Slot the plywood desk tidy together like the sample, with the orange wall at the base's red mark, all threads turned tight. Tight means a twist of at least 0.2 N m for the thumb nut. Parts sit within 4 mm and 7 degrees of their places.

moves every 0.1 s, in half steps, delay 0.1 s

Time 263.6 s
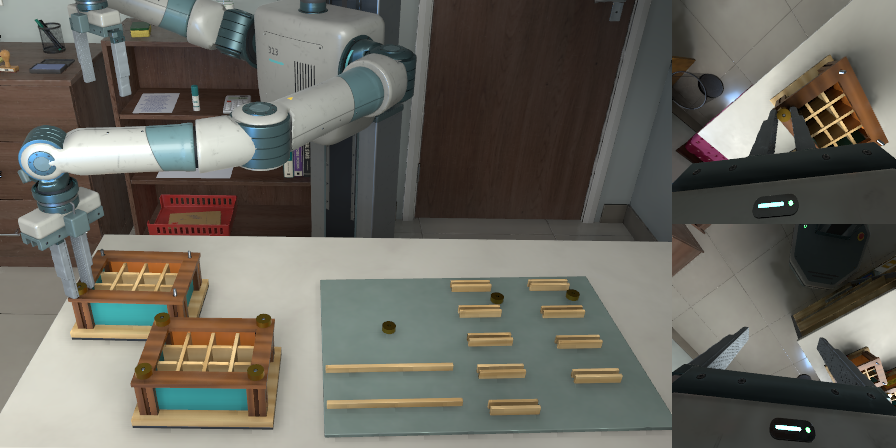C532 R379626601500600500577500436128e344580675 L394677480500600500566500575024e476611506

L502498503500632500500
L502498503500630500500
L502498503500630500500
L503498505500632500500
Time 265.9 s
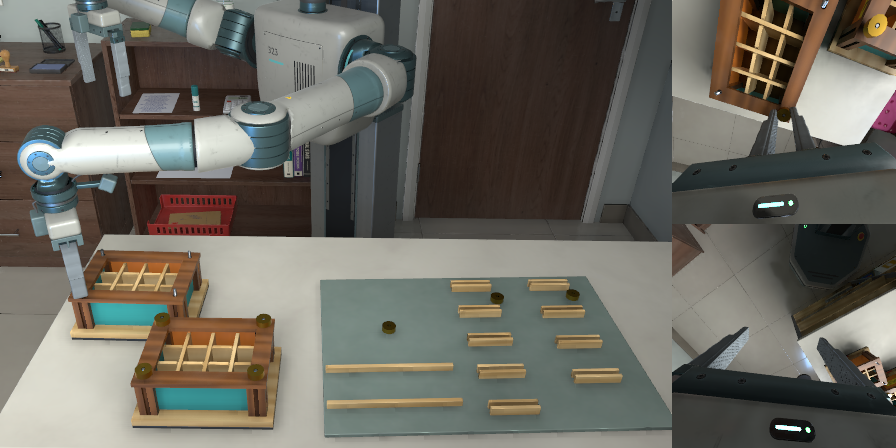C532 R379626601500600500577500436128e344580675 L394677480500600500544500410026e476611506

hold
hold
L505498501500496500500
L505498501500464500500
L504498502500420500500
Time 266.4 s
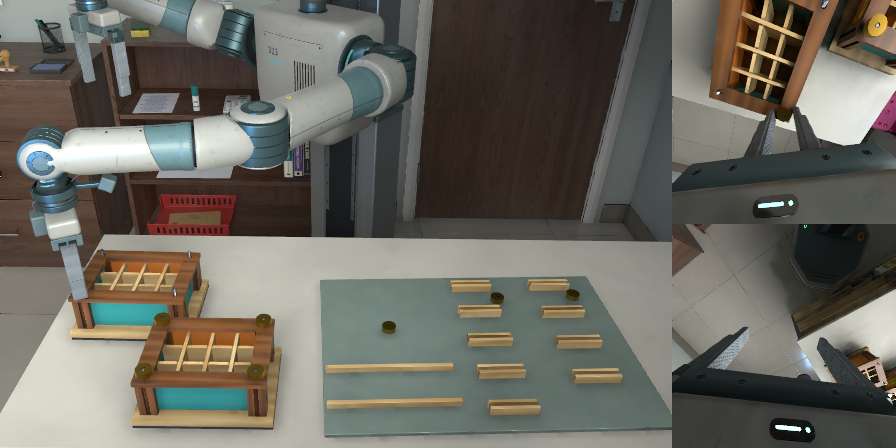C532 R379626601500600500577500436128e344580675 L394677480500600500546500411033e476611506

L504498502500386500500
L504498502500372500500
L504498502500370500500
L503498501500370500500
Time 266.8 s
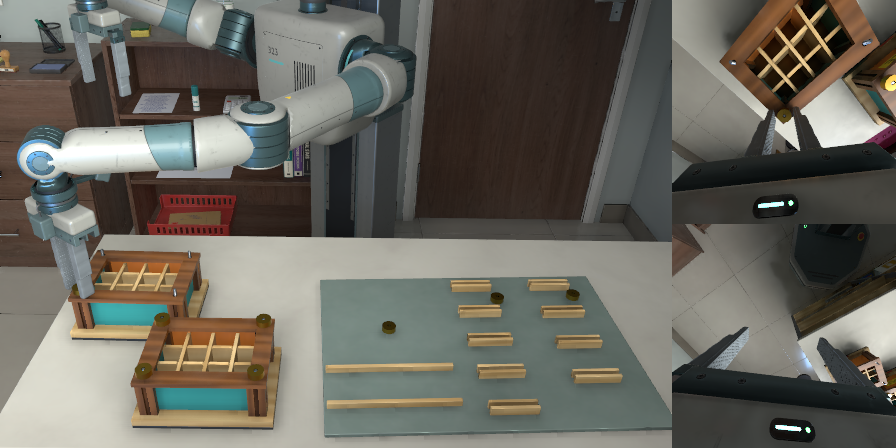C532 R379626601500600500577500436128e344580675 L394677480500600500591500459033e475611506

L503498501500370500500
L503496501501368502500
L504496502501368502500
L503498501500368500500
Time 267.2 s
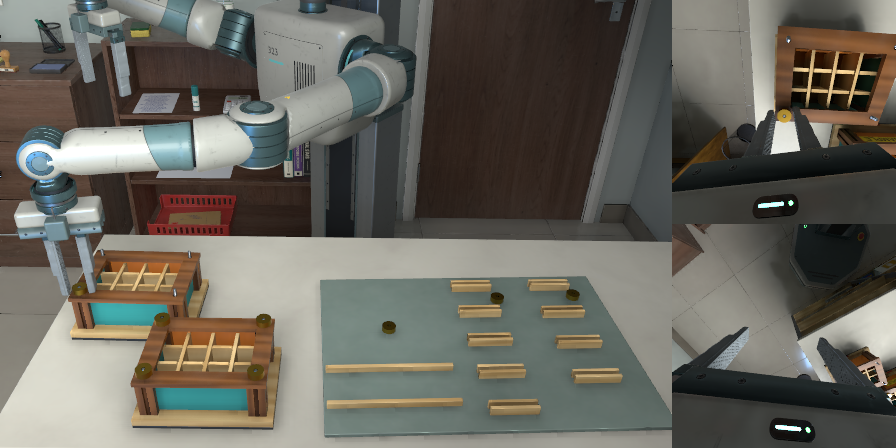C532 R379626601500600500577500436128e344580675 L394677480500600501589500546033e475611506

L503498501500370500500
L503498501500370500500
L503498501498370501500
L503498501498370501500
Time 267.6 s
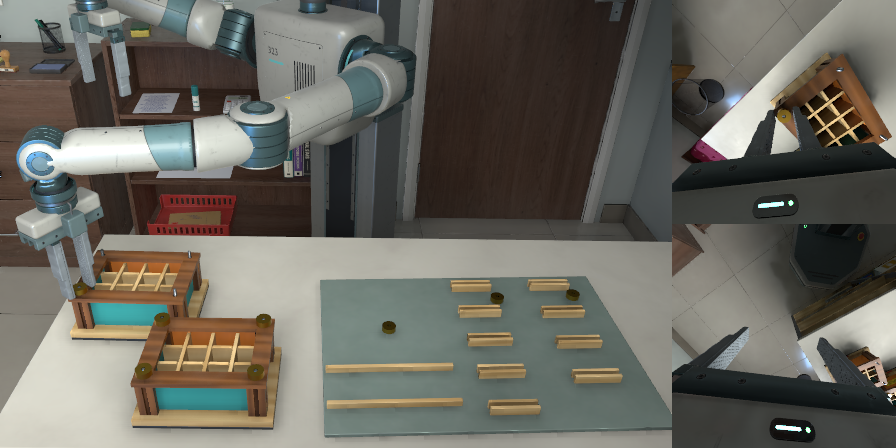C532 R379626601500600500577500436128e344580675 L394677480500600501538499593033e475611506

L504498502500368500500
L505498501500368500500
L504498500500368500500
L503498501500370500500
